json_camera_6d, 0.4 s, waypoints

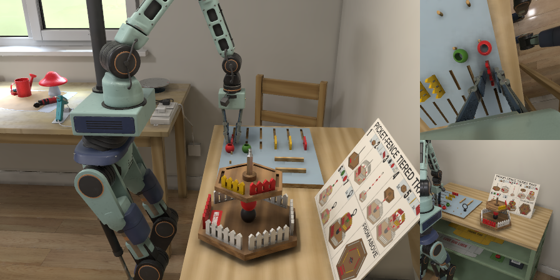R 84 -12 1615, 2 91 41, -99 -2 11, 24. Base. Camera 701, -2 -91 -41
{"arm": {"position": [0.084, -0.012, 1.615], "rotation": [-0.105, 0.414, -0.904, -0.994, -0.023, 0.105], "gripper": 0.024}, "base": [0.000, 0.000, 0.000]}

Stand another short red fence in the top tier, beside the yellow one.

{"arm": {"position": [0.084, -0.007, 1.617], "rotation": [-0.105, 0.416, -0.903, -0.994, -0.021, 0.106], "gripper": 0.024}, "base": [0.000, 0.000, -0.001]}
